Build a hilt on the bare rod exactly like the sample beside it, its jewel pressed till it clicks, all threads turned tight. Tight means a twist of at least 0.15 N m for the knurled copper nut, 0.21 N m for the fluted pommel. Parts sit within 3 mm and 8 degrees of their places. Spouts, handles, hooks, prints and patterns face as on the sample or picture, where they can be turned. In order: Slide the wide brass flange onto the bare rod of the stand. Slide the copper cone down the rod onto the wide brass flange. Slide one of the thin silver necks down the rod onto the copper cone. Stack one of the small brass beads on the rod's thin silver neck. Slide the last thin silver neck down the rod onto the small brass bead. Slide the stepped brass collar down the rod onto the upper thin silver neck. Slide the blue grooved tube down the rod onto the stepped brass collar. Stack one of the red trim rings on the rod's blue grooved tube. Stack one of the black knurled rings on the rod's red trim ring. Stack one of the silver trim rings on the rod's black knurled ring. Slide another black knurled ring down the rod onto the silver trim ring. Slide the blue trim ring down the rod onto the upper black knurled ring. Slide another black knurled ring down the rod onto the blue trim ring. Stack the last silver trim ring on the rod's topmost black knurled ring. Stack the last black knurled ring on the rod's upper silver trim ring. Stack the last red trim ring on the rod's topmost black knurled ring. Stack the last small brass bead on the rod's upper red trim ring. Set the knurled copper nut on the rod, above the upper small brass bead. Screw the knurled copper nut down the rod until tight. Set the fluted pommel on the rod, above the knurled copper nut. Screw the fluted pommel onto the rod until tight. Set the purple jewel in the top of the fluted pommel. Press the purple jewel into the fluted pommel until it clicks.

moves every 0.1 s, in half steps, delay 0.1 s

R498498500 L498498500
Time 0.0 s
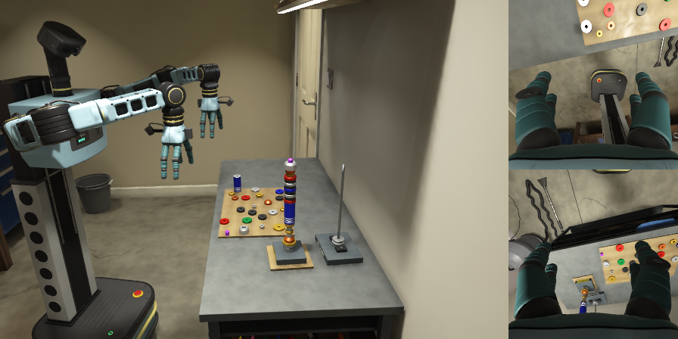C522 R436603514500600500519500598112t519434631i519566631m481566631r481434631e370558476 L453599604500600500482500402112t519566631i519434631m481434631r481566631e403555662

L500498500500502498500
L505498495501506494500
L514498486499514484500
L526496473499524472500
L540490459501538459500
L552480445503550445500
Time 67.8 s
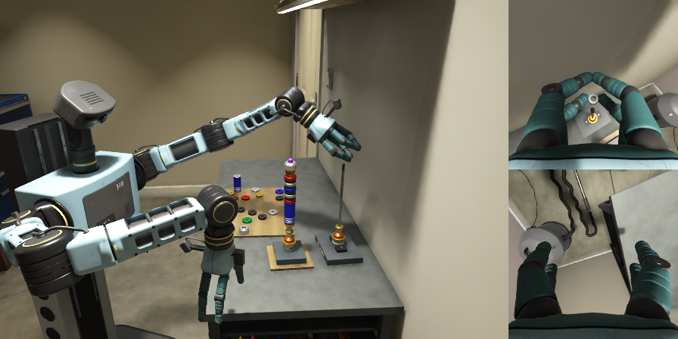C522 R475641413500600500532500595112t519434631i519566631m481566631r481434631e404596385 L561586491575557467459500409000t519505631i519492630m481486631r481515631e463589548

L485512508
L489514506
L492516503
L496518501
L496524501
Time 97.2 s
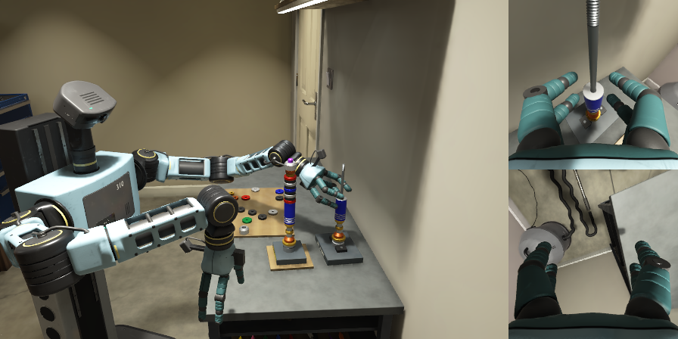C522 R475641413500600500532500595112t519434631i519566631m481566631r481434631e404596385 L555621494574545450444500417042t519529631i519471631m481471631r481529631e463627568

L401480565500508500500
L392504568500516500500
L387532567500522500500
L387550565500526500500
L386558561500528500500
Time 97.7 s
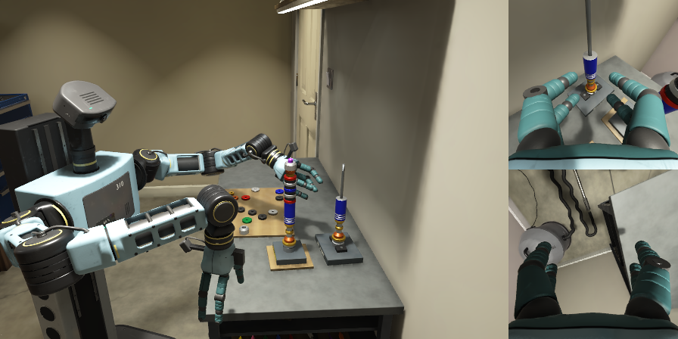C522 R475641414500600500532500595112t519434631i519566631m481566631r481434631e404596385 L535621508570544444438500422042t519529631i519471631m481471631r481529631e452628588

L384558559500530502500
L379556556500532502500
L377554554500532502500
L377548554500530502500
L380544558500528502500
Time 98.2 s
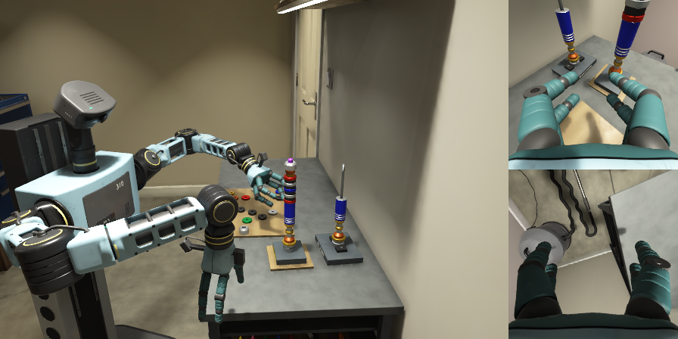C522 R475641414500600500532500595112t519434631i519566631m481566631r481434631e404596385 L510633519556544430422501437042t519529631i519471631m481471631r481529631e426612610

L380540560500526500500
L380538560498526500500
L377536556498528500500
L377536552496530501500e378536508
L382542546496530501500e389554500
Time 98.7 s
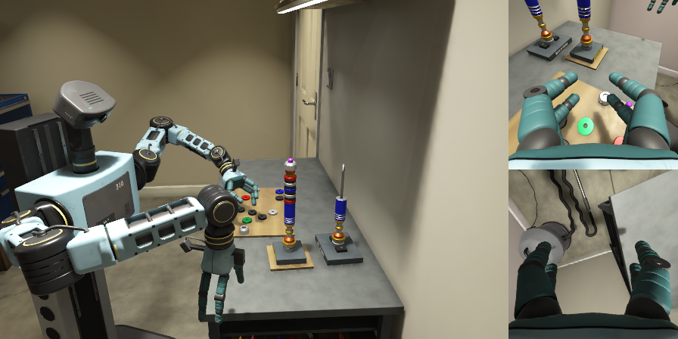C522 R475641414500600500532500595112t519434631i519566631m481566631r481434631e404596385 L484642531542545421412501453042t519529631i519471631m481471631r481529631e400600615

L393548540496530501500e402566496
L423552527498526500500e439562496
L456550515500520500500e477552498
L481536505e498530502
Le504514501
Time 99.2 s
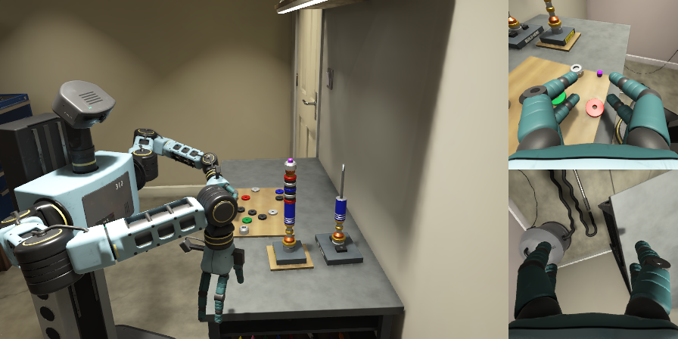C522 R474641414500600500532500595112t519434631i519566631m481566631r481434631e404596385 L467652538528543414405501469042t519529631i519471631m481471631r481529631e382612614

hold
hold
hold
hold
L498510502
L498522502e504512499
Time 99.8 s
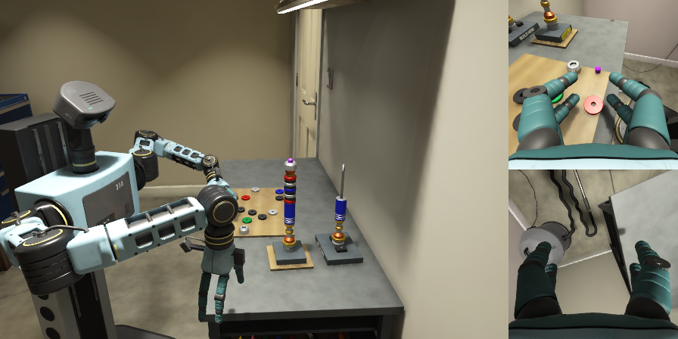C522 R475641414500600500532500595112t519434631i519566631m481566631r481434631e404596385 L467653538527543414405500470042t519529631i519471631m481471631r481529631e383613614

L498528500e504522499
L498524500e504520499
L498516500e502514500
L498508500502500502500
L498502498
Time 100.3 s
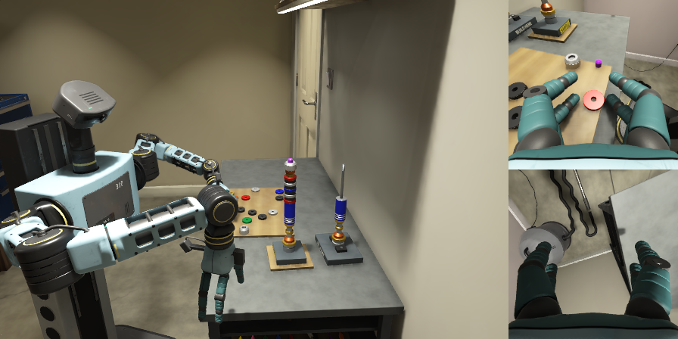C522 R475641414500600500532500595112t519434631i519566631m481566631r481434631e404596385 L467658538527543414405500470042t519529631i519471631m481471631r481529631e383617614

hold
hold
hold
L498502500t500489500i500511500m500511500r500489500
L496506499498500498500m500512500e498512498
Lt500489500i500512500m500512500r500488500e498512498
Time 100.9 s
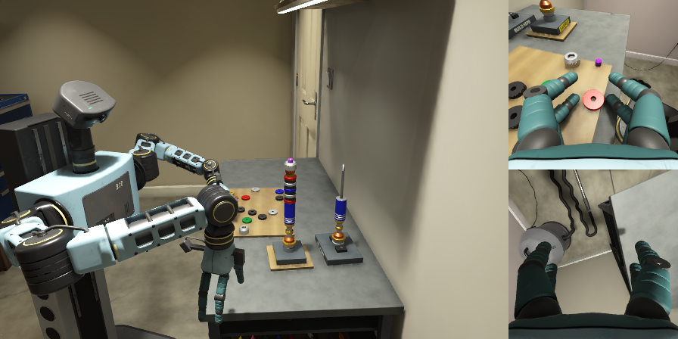C522 R475641414500600500532500595112t519434631i519566631m481566631r481434631e404596385 L467658538527544414404500470038t519527631i519473631m481472631r481527631e383617614

Lt500501500i500501499m500502499r500498499
Lt500502499i500500499m500505498r500496498
hold
hold
hold
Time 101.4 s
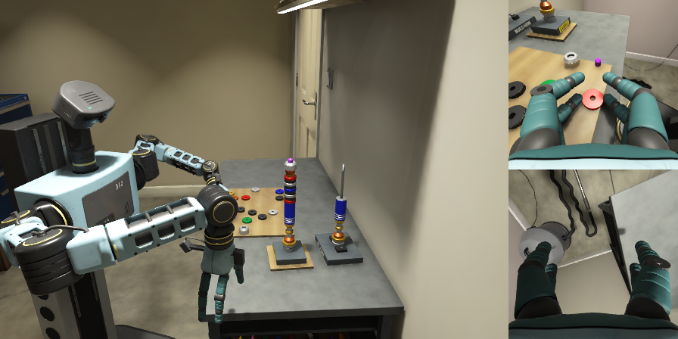C522 R474641414500600500532500595112t519434631i519566631m481566631r481434631e404596385 L466659538527543414405501470023t519520630i519481630m481476631r481523631e382618614

hold
L498486500e496508499
L502466498e495518497
L520436489500498500500e516512501
L541416477500494500500e544498507
L565406463500490500500e571482515
L580404455500486500500e589480514
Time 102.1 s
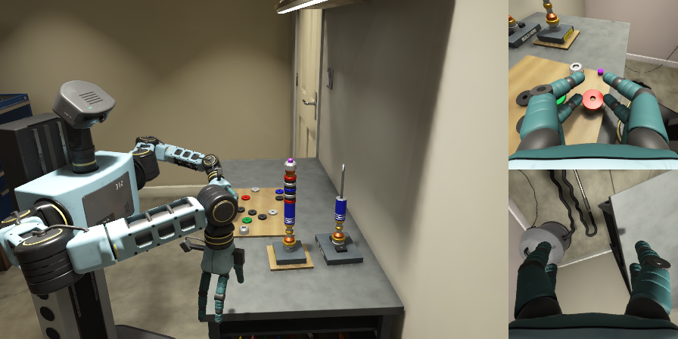C522 R474641414500600500532500595112t519434631i519566631m481566631r481434631e404596385 L469651537528544414405500469023t519520630i519481630m481476631r481523631e384620614

L589404449500484500500e605472509
L591404449498484498500e610470502
L591402447498484498500e612474494
L593402446498482498500
L593402446498482498500
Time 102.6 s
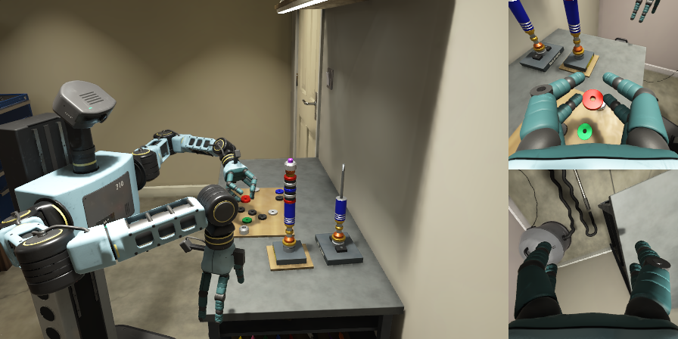C522 R475641414500600500532500595112t519434631i519566631m481566631r481434631e404596385 L488631527535545418408500460023t519520630i519481630m481476631r481523631e405614616

L593404446498482498500
L593404446498482498500
L593404448500482498500
L593404448500482498500
L593404448500482498500
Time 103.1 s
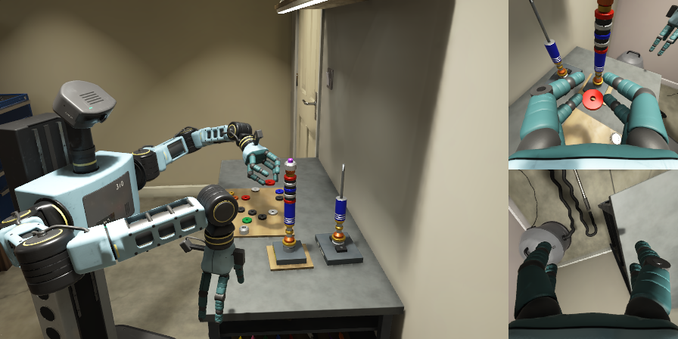C522 R475641414500600500532500595112t519434631i519566631m481566631r481434631e404596385 L508611516545544422413499450024t519520630i519481630m481476631r481523631e430611609

L593404448500482498500
L593406448500482498500e589458413
L597412446500482498500e582452404
L602422443500482498500e570450397
L610442440500482498500e567454386
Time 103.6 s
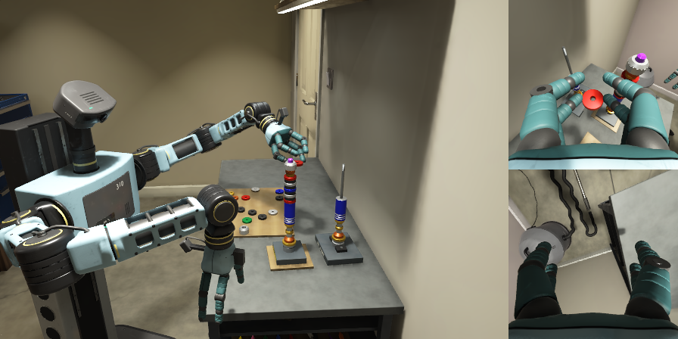C522 R475641414500600500532500595112t519434631i519566631m481566631r481434631e404596385 L528592506553544428420499440024t519520630i519481630m481476631r481523631e450604592

L615464437499482496500e559460379
L617488436499482496500
L612502439499482496500
L591508451500486498500
L567508465502488498500
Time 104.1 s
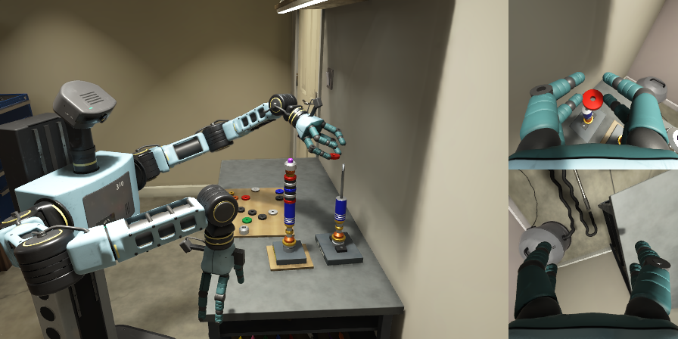C522 R475641414500600500532500595112t519434631i519566631m481566631r481434631e404596385 L552585493561544434427499432024t519520630i519481630m481476631r481523631e462595567

L538506482
hold
hold
hold
hold
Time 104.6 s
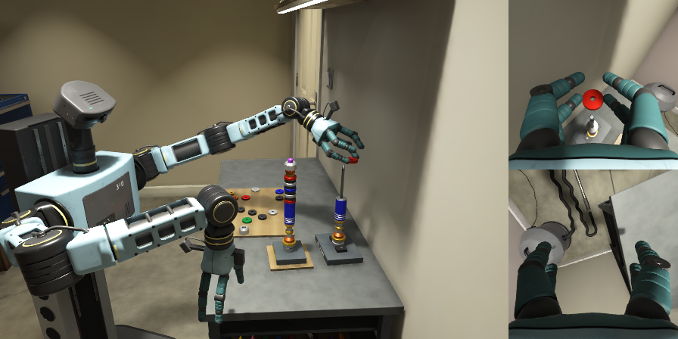C522 R474641414500600500532500595112t519434631i519566631m481566631r481434631e404596385 L561586488564544437430500428024t519520630i519481630m481476631r481523631e464594555

L498500500
hold
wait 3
L489500508
L481502517
L473504523
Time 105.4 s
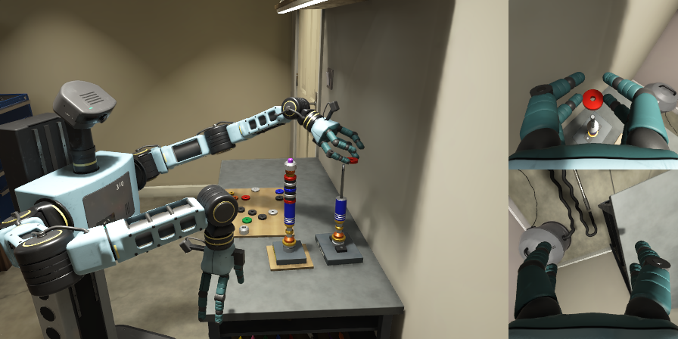C522 R475641413500600500532500595112t519434631i519566631m481566631r481434631e404596385 L561586489565544437430500428024t519520630i519481630m481476631r481523631e464594556

L474508525
L479510518
L487512510
L493514505
L496516501
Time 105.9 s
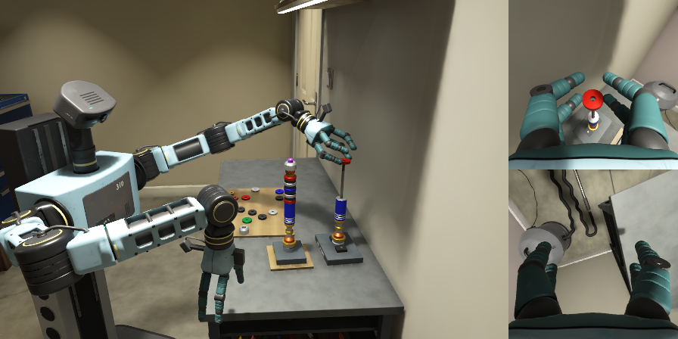C522 R475641414500600500532500595112t519434631i519566631m481566631r481434631e404596385 L557588493565544438431500428024t519520630i519481630m481476631r481523631e463596564

L496522501
L496530501
L496546501
L496560499
L498578500
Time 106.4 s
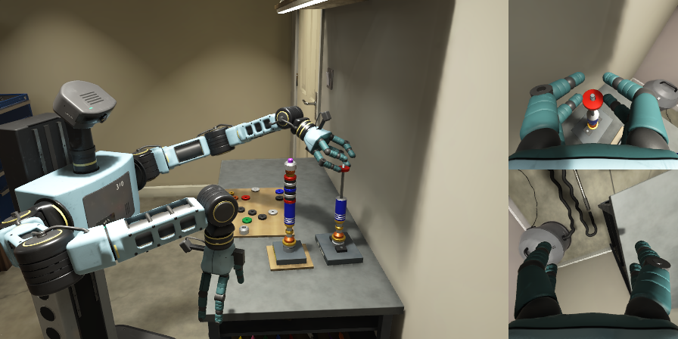C522 R475641414500600500532500595112t519434631i519566631m481566631r481434631e404596385 L557595493565544437430500428024t519520630i519481630m481476631r481523631e463599567

L498590500
L498588500
L496578501
L496556501
L496536501
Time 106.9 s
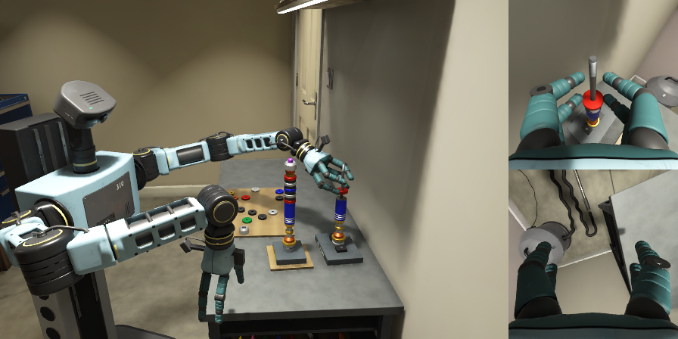C522 R475641414500600500532500595112t519434631i519566631m481566631r481434631e404596385 L557612493565543437430500428024t519520630i519481630m481476631r481523631e462606572

L498518500
hold
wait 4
Lt500501500i500499500m500504499r500497499
Lt500505501i500495501m500500499r500501500
Lt500509501i500490501m500495500r500505500
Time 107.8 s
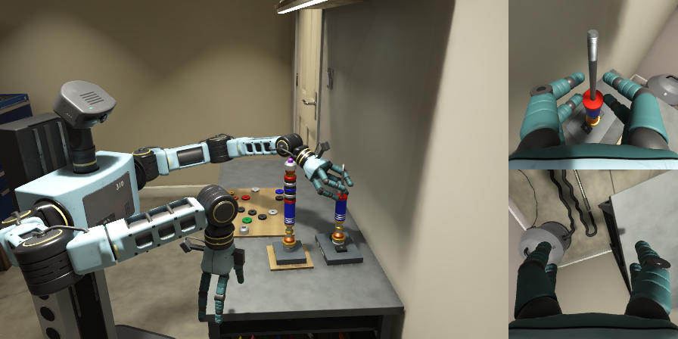C522 R475641414500600500532500595112t519434631i519566631m481566631r481434631e404596385 L557616493565544437430500428024t519521630i519481630m481476631r481523631e462608573

Lt500509501i500490501m500494500r500507500
Lm500494500
hold
Lm500498500
hold
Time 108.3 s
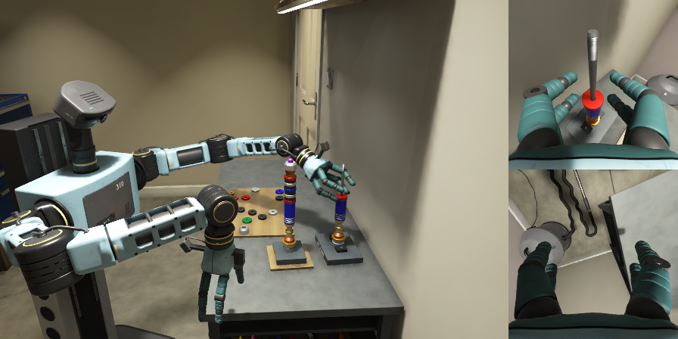C522 R475641414500600500532500595112t519434631i519566631m481566631r481434631e404596385 L557616493565544437430500428044t519531631i519470631m481469631r481531631e462608573

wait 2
L485500510
L471500523
L449502547
L430506566e451502587
L413520577500504502500
L406532580500506502500
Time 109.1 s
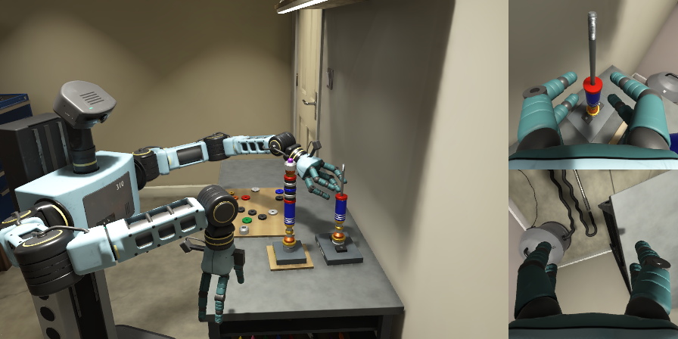C522 R475641414500600500532500595112t519434631i519566631m481566631r481434631e404596385 L551616499565543438431501428045t519531631i519470631m481469631r481531631e458609582

L402544581503508504500
L402550581503510504500
L402552581503510504500
L402552581503510504500
L402552581503510504500
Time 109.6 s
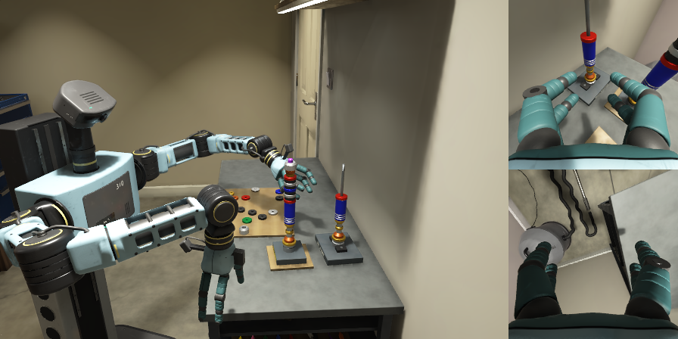C522 R475641414500600500532500595112t519434631i519566631m481566631r481434631e404596385 L531625516562545435427500431045t519531631i519470631m481469631r481531631e440612602

L402552581503512504500
L403552578503512504500
L403552578503510504500e386500537
L403552578503510504500e385506529
L404550580502510502500e382510521
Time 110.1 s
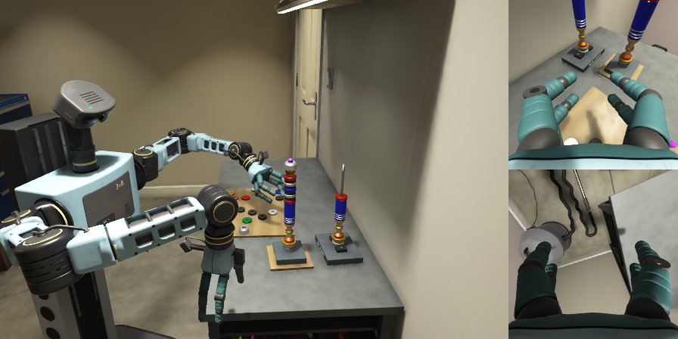C522 R475641414500600500532500595112t519434631i519566631m481566631r481434631e404596385 L511636533556547432423500436045t519531631i519470631m481469631r481531631e416612614

L402550581502510502500e382514509
L403550578502510502500e384522498
L405550576503510504500
L412546571503510504500
L428538558
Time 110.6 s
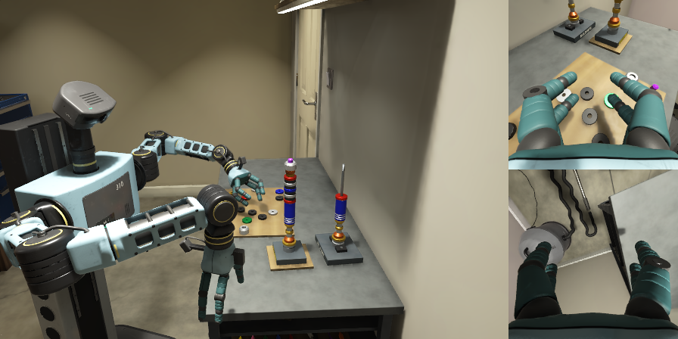C522 R474641414500600500532500595112t519434631i519566631m481566631r481434631e404596385 L491647550552549430419501441045t519531631i519470631m481469631r481531631e391615616

L448528543500506502500
L469516523
L484508511
L492500503500502500500
hold
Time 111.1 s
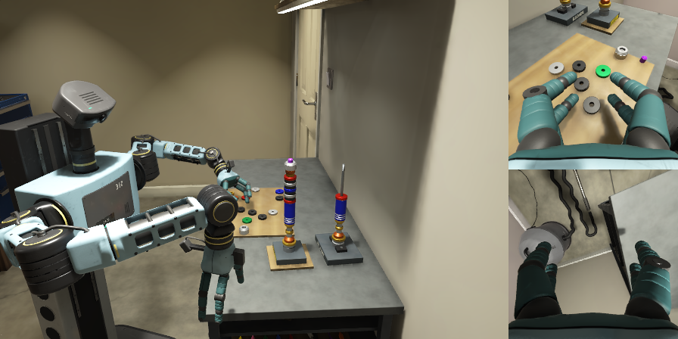C522 R475641414500600500532500595112t519434631i519566631m481566631r481434631e404596385 L481653558548550428417500444045t519531631i519470631m481469631r481531631e379618613

L498498500
hold
L500506500t500498500i500504500m500503500r500497500
L500518502502502500500t500496499i500506499m500506499r500494499
L503526504t500498500i500503500m500503500r500497500
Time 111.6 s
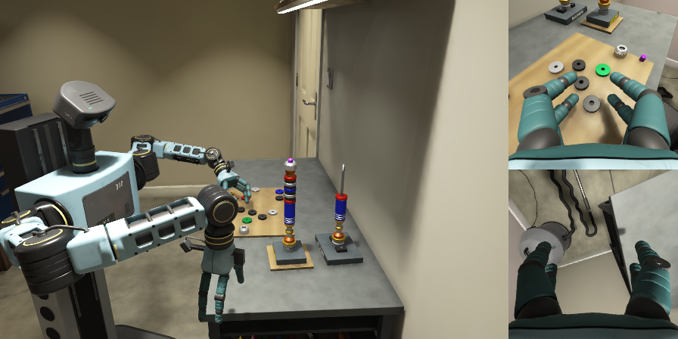C522 R475641414500600500532500595112t519434631i519566631m481566631r481434631e404596385 L481653558548550428417500445042t519530631i519471631m481470631r481530631e379618613

L501528504i500499500m500500501r500500501
L500522502m500498501r500502501
hold
hold
hold
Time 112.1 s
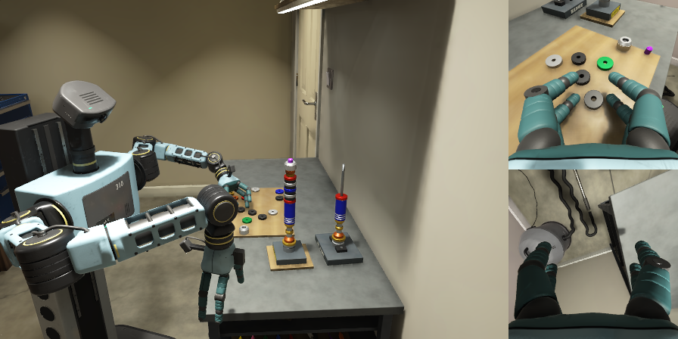C522 R475641414500600500532500595112t519434631i519566631m481566631r481434631e404596385 L481658559548550428416500445040t519528631i519472631m481472631r481529631e380619613

hold
L496502499t500494500i500506500m500506500r500494500
L496504499t500488500i500512500m500512500r500488500
L496504499t500488500m500512500r500488500
Lt500498499i500503499m500504499r500495499
Lt500500499i500502499m500505498r500493498
Li500501499
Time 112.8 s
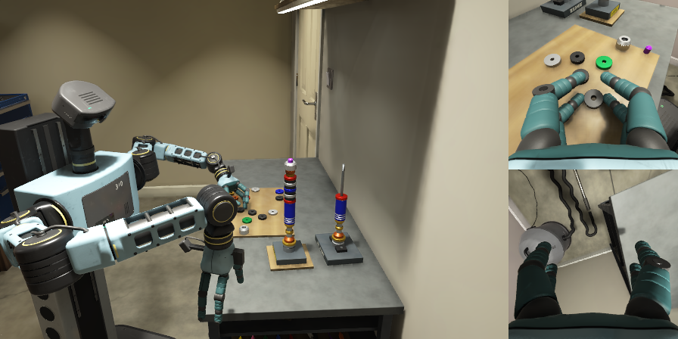C522 R474641414500600500532500595112t519434631i519566631m481566631r481434631e404596385 L480659559547550428416500445021t519518631i519481631m481478632r481523632e380619613

Lr500493498
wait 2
L500486500
L504466497
L518436483500498500500
L535414466500494500500
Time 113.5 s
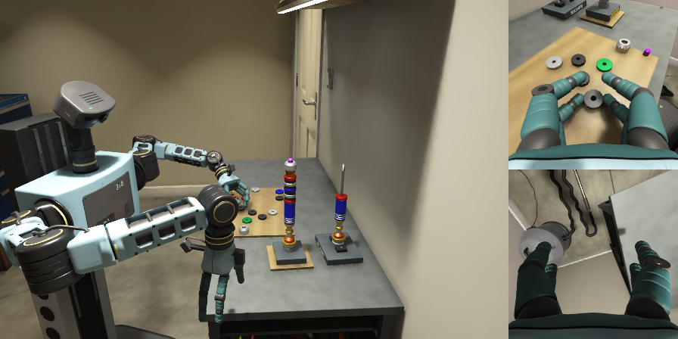C522 R475641414500600500532500595112t519434631i519566631m481566631r481434631e404596385 L481656559547550428416500445020t519519630i519482630m481478631r481523631e380618613

L554406449500492500500
L569404436500492498500
L576406429500492498500
L577404427498490498500
L577404427498490498500
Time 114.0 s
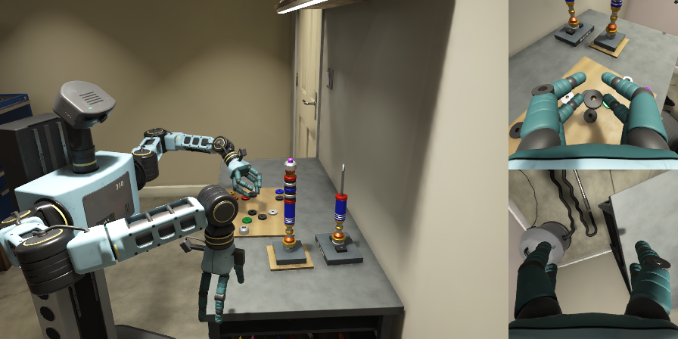C522 R475641414500600500532500595112t519434631i519566631m481566631r481434631e404596385 L494637548551551431419500441020t519519630i519483630m481478631r481523631e394612616

L577404427498490498500
L579404426500490498500
L579404426500488498500
L579404426500488498500
L580404428498488498500
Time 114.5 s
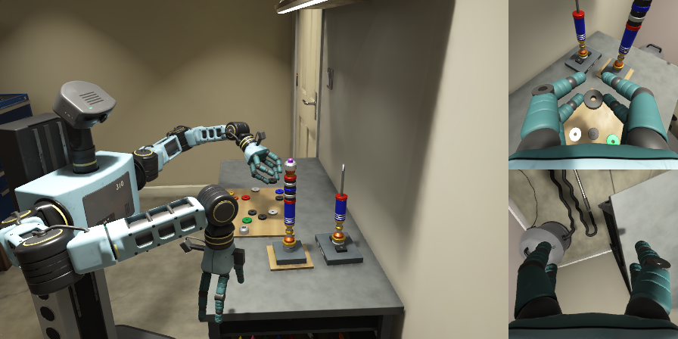C522 R475641414500600500532500595112t519434631i519566631m481566631r481434631e404596385 L511617532555551434423500436020t519519630i519483630m481478631r481523631e419610613

L580404428498488498500e620490430
L580404428500488498500e616478418
L580404428501488496500e607468410
L579406426501488496500e594460404
L583412424500488498500
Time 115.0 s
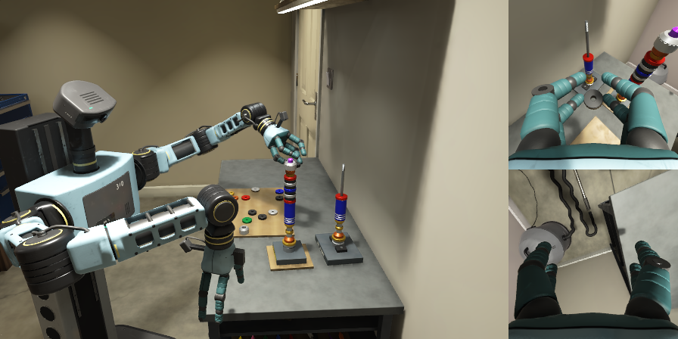C522 R475641414500600500532500595112t519434631i519566631m481566631r481434631e404596385 L529598518560551438428499430020t519519630i519483630m481478631r481523631e444608598

L587422421500488498500
L592442416502488498500
L597466413502488498500
L599486411501488496500
L596500416501490496500
